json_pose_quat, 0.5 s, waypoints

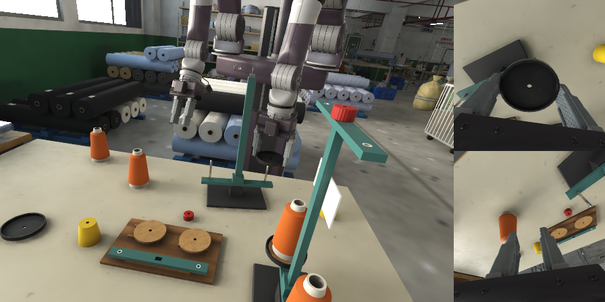R 449 -168 202, 43 3 -90, 11 99 9, 34. L 429 129 154, 0 1 -100, 17 99 1, 85. Base. Camera 1098 233 460, -85 -31 -42, -38 92 10
{"right": {"position": [0.449, -0.168, 0.202], "rotation": [0.217, 0.061, 0.974, 0.031], "gripper": 0.034}, "left": {"position": [0.429, 0.129, 0.154], "rotation": [0.002, 0.085, 0.996, 0.003], "gripper": 0.085}, "base": [0.000, 0.000, 0.000]}

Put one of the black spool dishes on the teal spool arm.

{"right": {"position": [0.459, -0.246, 0.164], "rotation": [0.054, 0.131, 0.990, 0.003]}, "left": {"position": [0.427, 0.125, 0.151], "rotation": [0.001, 0.088, 0.996, 0.000], "gripper": 0.075}}
